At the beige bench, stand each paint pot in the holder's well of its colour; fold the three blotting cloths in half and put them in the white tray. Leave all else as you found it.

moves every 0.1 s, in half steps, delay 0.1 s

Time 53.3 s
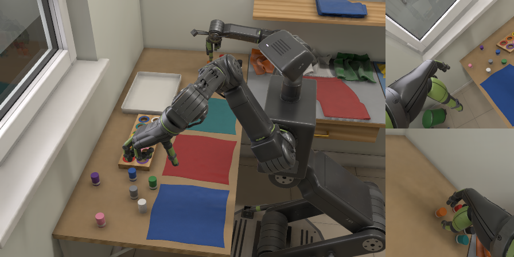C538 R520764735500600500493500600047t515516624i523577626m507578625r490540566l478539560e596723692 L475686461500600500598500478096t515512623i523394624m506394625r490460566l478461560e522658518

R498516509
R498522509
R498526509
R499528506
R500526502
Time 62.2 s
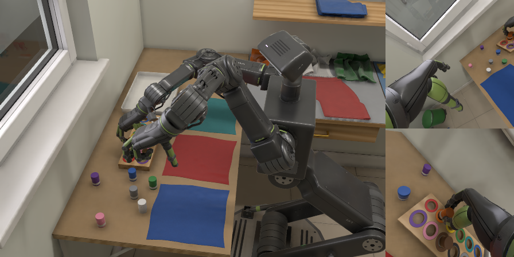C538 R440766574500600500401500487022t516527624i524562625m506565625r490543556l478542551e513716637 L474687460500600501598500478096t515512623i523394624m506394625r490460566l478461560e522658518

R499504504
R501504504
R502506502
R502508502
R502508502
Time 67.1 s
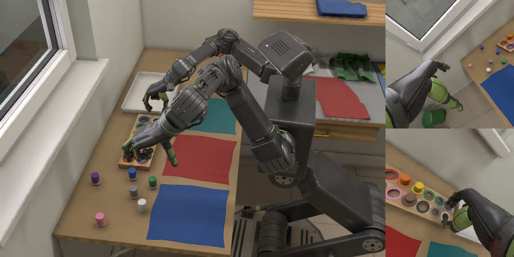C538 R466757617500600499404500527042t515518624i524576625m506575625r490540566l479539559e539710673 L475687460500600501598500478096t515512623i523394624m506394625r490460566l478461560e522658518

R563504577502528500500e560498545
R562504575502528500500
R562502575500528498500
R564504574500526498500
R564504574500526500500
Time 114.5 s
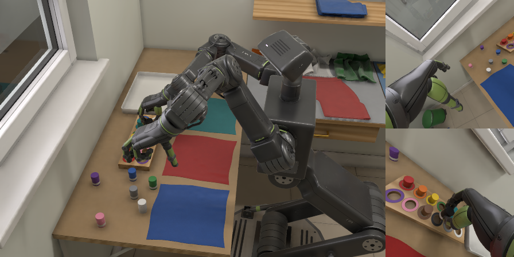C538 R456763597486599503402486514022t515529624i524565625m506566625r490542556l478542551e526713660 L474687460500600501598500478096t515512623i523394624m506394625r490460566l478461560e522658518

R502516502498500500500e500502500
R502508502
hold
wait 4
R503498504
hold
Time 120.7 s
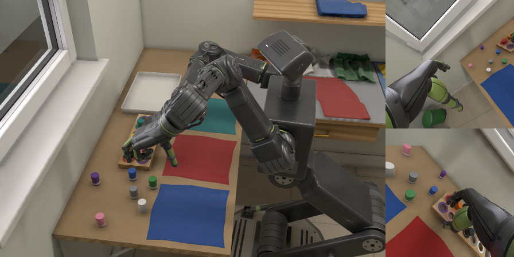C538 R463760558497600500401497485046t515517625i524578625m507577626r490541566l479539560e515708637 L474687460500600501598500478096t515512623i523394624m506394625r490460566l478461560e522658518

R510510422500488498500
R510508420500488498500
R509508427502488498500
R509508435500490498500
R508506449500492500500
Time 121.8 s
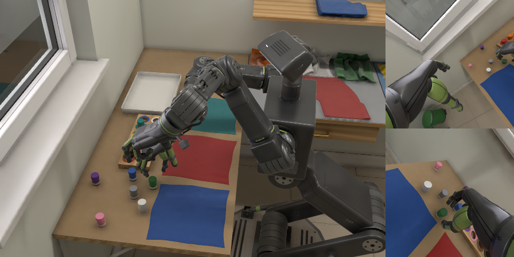C538 R466764531500600501404500471046t515517625i524578625m507577626r490541566l479539560e510711613 L474687460500600501598500478096t515512623i523394624m506394625r490460566l478461560e522658518

R496506499
R491514498498500500500
R489520498e495532497
R492526500e496540499
R496528499e497534496
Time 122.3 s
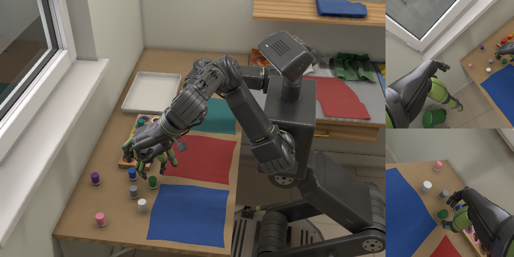C538 R464768530500600500404500471046t515517625i524578625m507577626r490541566l479539560e509717612 L475687460500600501598500478096t515512623i523394624m506394625r490460566l478461560e522658518

R498526500
R502520502
R502514502
R502508502
hold
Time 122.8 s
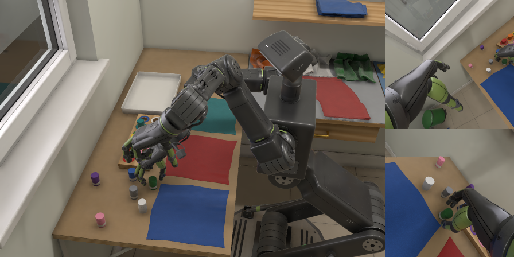C538 R463774530500600500404500471046t515517625i524578625m507577626r490541566l479539560e509720612 L474687460500600501598500478096t515512623i523394624m506394625r490460566l478461560e522658518

hold
hold
Rt500507500i500495500m500495500
hold
Rt500507500i500495500m500494500
Rt500505500i500495500m500494500
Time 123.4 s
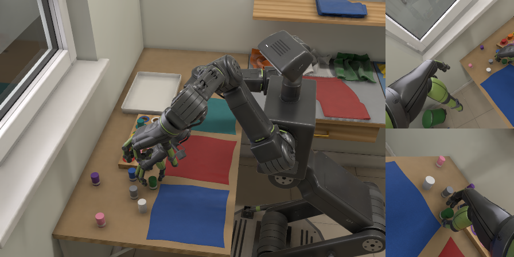C538 R463775530500600500404500471037t515521625i524574625m507573626r490541566l479539560e509721612 L474687460500600501598500478096t515512623i523394624m506394625r490460566l478461560e522658518

Rt500505500i500495500m500494500
Rt500505500i500495500m500494500
Rt500505500i500495500m500494500
Rt500500499i500495500m500499499
Rt500500499i500495500
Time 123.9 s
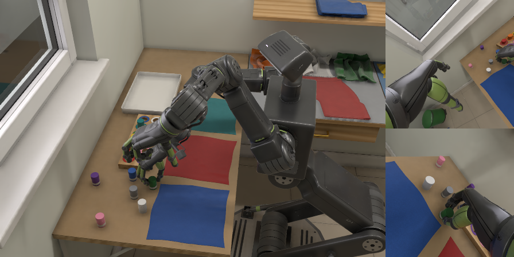C538 R463775530500600500404500471024t515527625i524565625m507566626r490541566l479539560e509721612 L474687460500600501598500478096t515512623i523394624m506394625r490460566l478461560e522658518

Ri500494500
Rt500505499i500499499m499498499
Rt501511498i499498499m499495499r500500498l500500499
Rr500500497l501500497
Rt501510498i499496499r500500497
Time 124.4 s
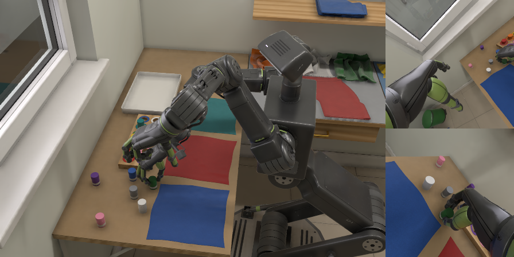C538 R463775530500600500404500471023t515527624i524563625m506566625r490541566l478539559e509721612 L474687460500600501598500478096t515512623i523394624m506394625r490460566l478461560e522658518

Rt501510497i499494498m500494498r500500497l501501497
Rr500500497
Rt500511498r500500497l501500498
Rr500500497l500500498
Rl500500498
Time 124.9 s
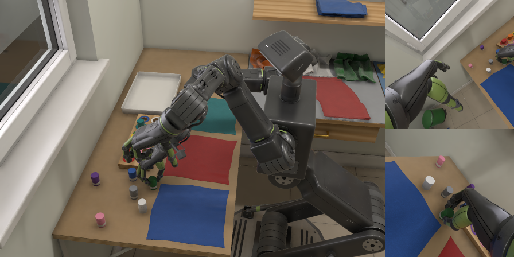C538 R463775530500600500404500471022t515527624i524563625m506565625r490540561l479540555e509721612 L474687460500600501598500478096t515512623i523394624m506394625r490460566l478461560e522658518

R502494502t501512497r500501497l500500498
R502488502m500494498l500501498
R500474502t501513497r500501498
R500458502r500501498
R500446502t501513496l500501499
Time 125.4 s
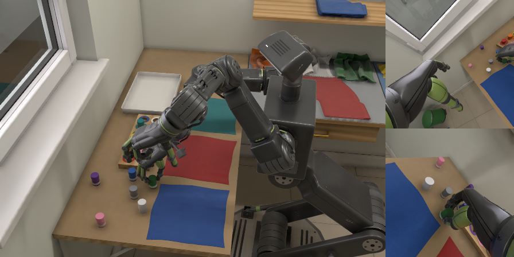C538 R463772530500600500404500471022t515528625i524563625m506565625r490541557l479540552e509719612 L474687460500600501598500478096t515512623i523394624m506394625r490460566l478461560e522658518

R501438506i499494498m500493497r499501499
R497440517
R493452534r500501500
R487468556500502500500t501514496
R479482576500504500500
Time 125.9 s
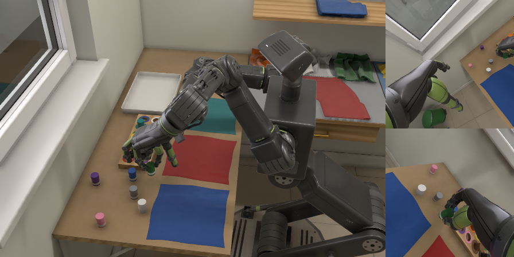C538 R462758535500600500404500471022t515527624i524562625m506565625r490543556l478541551e510711618 L475687460500600501598500478096t515512623i523394624m506394625r490460566l478461560e522658518

R476490589
R474496593500502500500
R473498596500504500500
R473498597
R472498600500504500500
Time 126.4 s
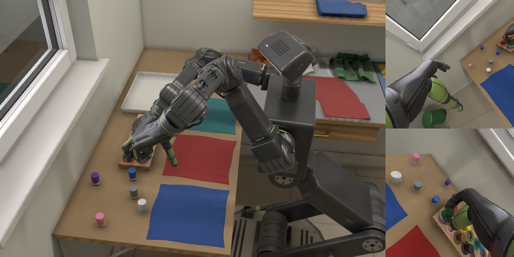C538 R455756559500600500403500474022t515528624i524563625m506565625r490543556l478541551e514712637 L474687460500600501598500478096t515512623i523394624m506394625r490460566l478461560e522658518

R473498597500504500500
R473498597500504500500
R473498596502504500500
R472500594
R475502587500504500500
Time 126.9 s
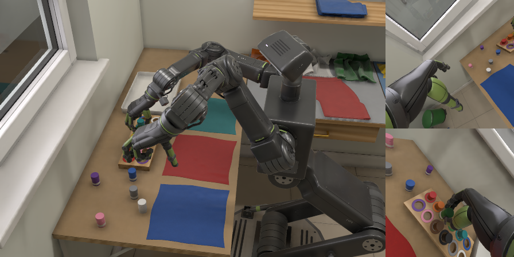C538 R447757585500600500403500478022t515528624i524563625m506565625r490543556l478541551e520714651 L474687460500600501598500478096t515512623i523394624m506394625r490460566l478461560e522658518

R480510572
R486520550
R494528528
R499530513
R501526504
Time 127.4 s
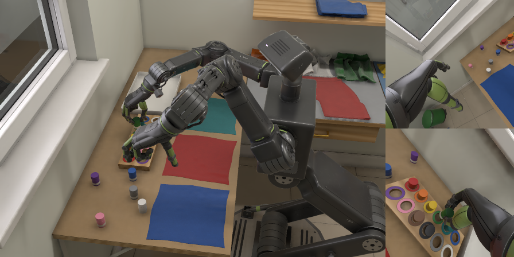C538 R443762599500600500402500479022t515528624i524563625m506565625r490543556l478541551e523719657 L474687460500600501598500478096t515512623i523394624m506394625r490460566l478461560e522658518

R502516502
R502508500
R502502500
hold
hold
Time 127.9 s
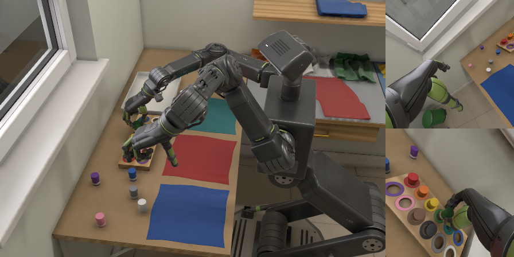C538 R443766599500600500402500479022t515528624i524563625m506565625r490543556l478541551e523720657 L475687460500600501598500478096t515512623i523394624m506394625r490460566l478461560e522658518

hold
R504500499
R504502499
R504504499
R502506500
R502506500t500514497m500492497
R502506500
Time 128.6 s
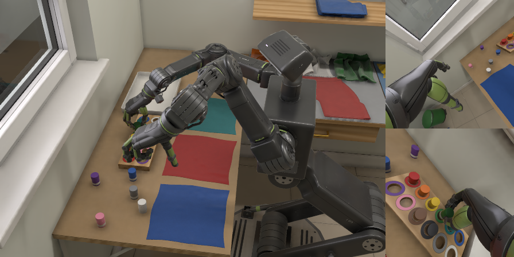C538 R443767599500600500402500479022t515528624i524563625m506565625r490543556l478541551e523721657 L474687460500600501598500478096t515512623i523394624m506394625r490460566l478461560e522658518

R502504500
R502506502
R502506502
R502506502
R502506502
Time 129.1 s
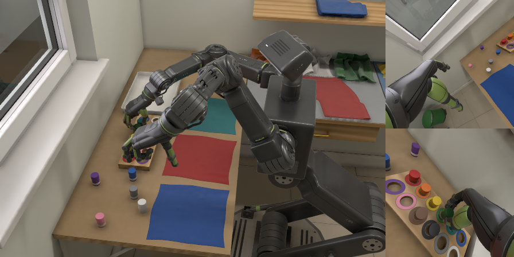C538 R443769599500600500402500479022t515527625i524563625m506565625r490543556l478541551e523722657 L474687460500600501598500478096t515512623i523394624m506394625r490460566l478461560e522658518

R502506502
R502506500
R502504500
R502502500
R502502502
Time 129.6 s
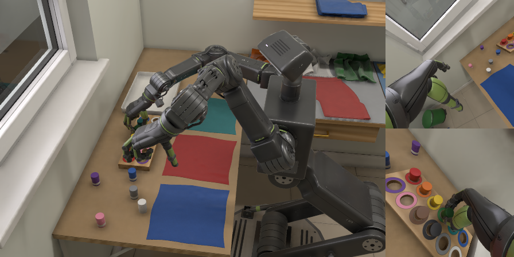C538 R443771599500600500402500479022t515527625i524563625m506565625r490543556l478541551e523723657 L474687460500600501598500478096t515512623i523394624m506394625r490460566l478461560e522658518

hold
R502500502
R500500500
hold
hold
